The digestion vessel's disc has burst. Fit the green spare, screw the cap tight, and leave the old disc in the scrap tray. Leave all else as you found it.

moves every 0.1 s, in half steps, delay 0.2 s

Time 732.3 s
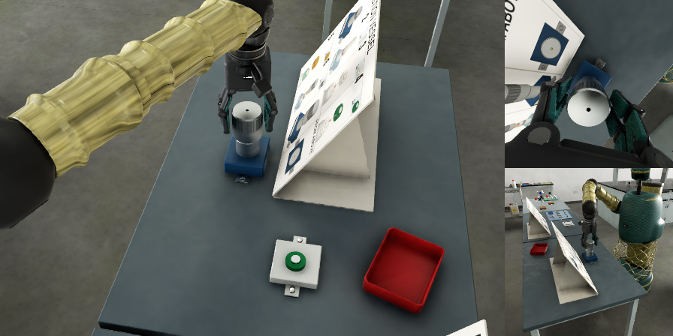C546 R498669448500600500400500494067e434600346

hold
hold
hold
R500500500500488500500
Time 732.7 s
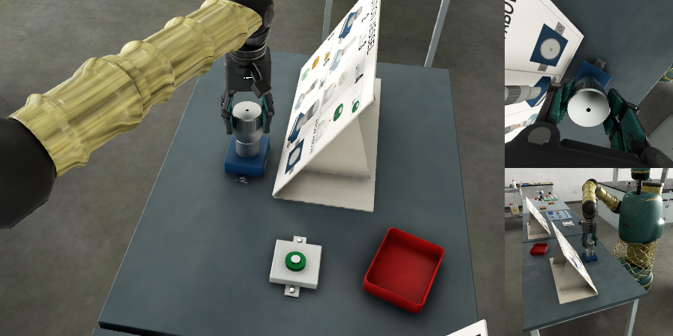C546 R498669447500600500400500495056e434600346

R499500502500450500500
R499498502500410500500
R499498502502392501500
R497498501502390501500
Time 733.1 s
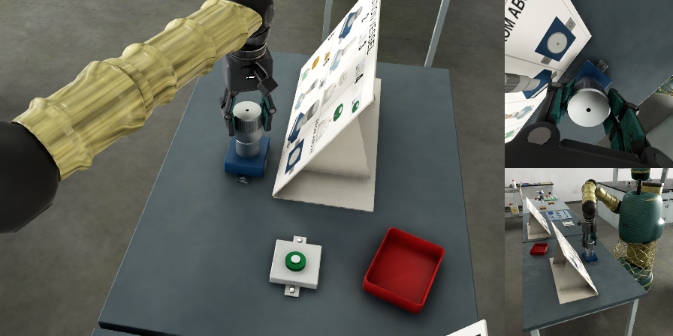C546 R498669447500600500408500460056e435603345

R497498501502390501500
R497498501502390501500
R496498500502392501500
R496498500502394501500
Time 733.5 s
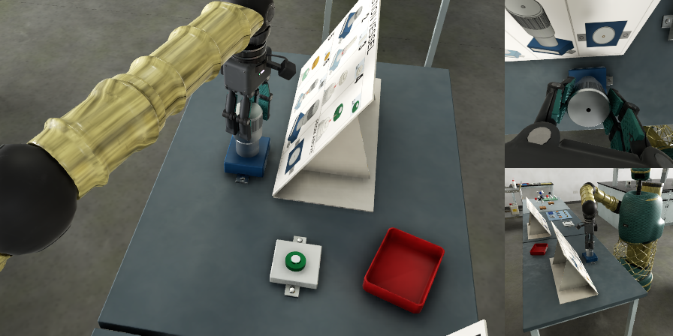C546 R498669448500600500467500406056e439608343

R496498500502394501500
R496496500501396503500
R497496498501396503500
R495496497501396503500
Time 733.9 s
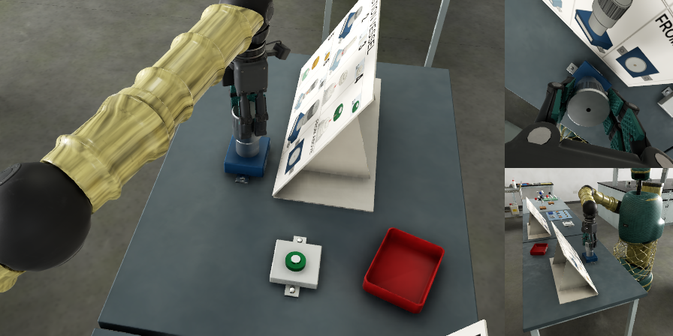C546 R498669448501600500544499410056e442613341

R495496497501396503500
R496496495501394503500
R498496496501394503500
R498496496499396502500
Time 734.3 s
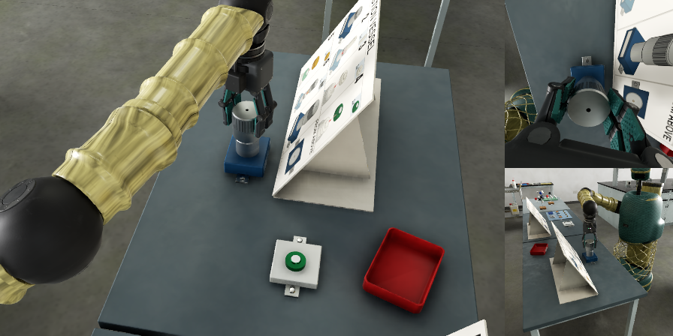C546 R498669448501600500594499467056e445617340

R498496496499396502500
R499496495499396502500
R500496496499396502500
R500496496499396502500
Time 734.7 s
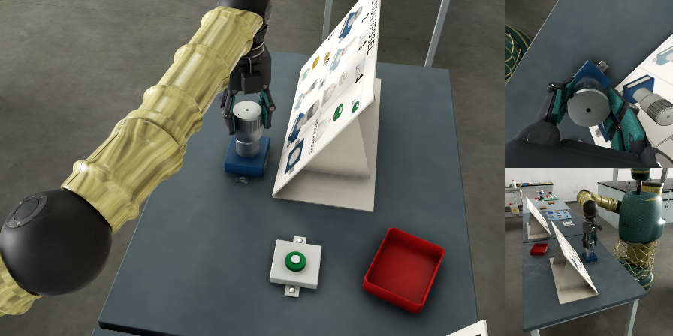C546 R497669448501600500590499543056e446621339

R500496496499396502500
R502496497499396502500
R502494497499396502500
R501494498498396499500
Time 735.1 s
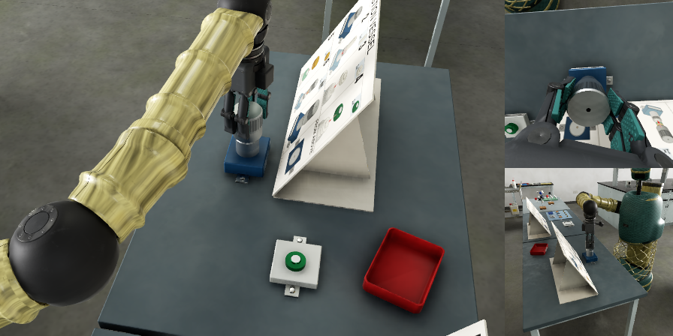C546 R497669448500600501533499594056e448625339

R501494498498408499500
R503494499498446499500
hold
hold
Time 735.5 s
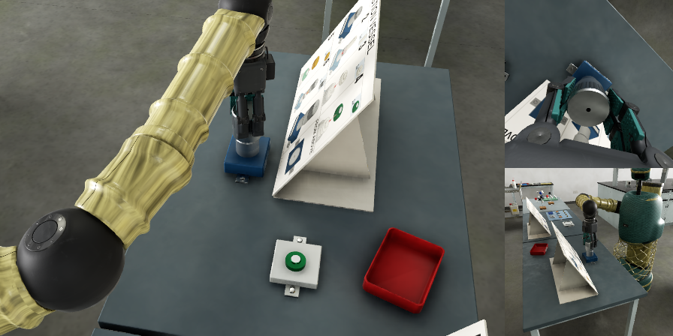C546 R497669448499600500472500596056e449628339

R500500500500500500500
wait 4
R500500500500500500511
hold
hold
